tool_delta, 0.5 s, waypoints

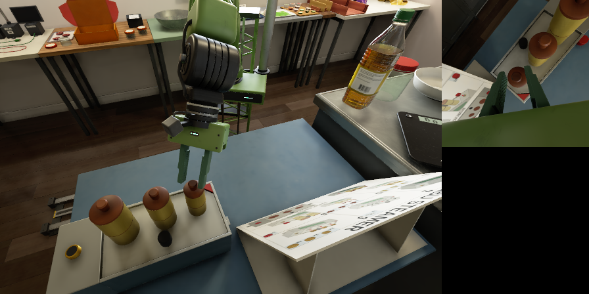R -66 365 238, -18 82 -55, -95 0 31, 35. Base. Camera 1508, -1 72 69, 100 1 0

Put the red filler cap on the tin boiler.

R505541476506499491511 B500500500
